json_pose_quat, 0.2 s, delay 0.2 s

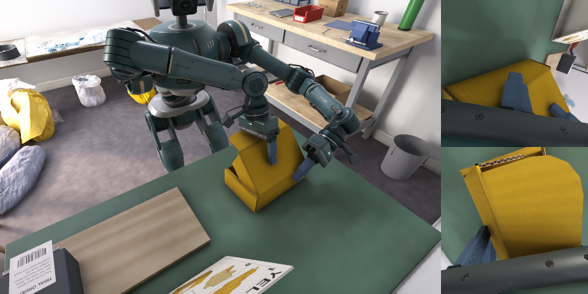R 532 -22 107, 27 2 -96, -96 -5 -28, 80. L 623 42 57, 5 -80 -60, -1 -60 80, 0. Base. Camera 890 -380 580, -63 39 -67, 54 84 -1
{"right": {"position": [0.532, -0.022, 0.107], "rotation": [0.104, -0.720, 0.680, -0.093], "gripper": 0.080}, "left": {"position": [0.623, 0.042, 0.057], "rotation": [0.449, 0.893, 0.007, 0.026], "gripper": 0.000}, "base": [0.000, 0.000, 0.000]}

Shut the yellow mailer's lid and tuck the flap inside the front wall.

{"right": {"position": [0.520, -0.023, 0.087], "rotation": [0.049, -0.723, 0.687, -0.044], "gripper": 0.070}, "left": {"position": [0.622, 0.040, 0.056]}}
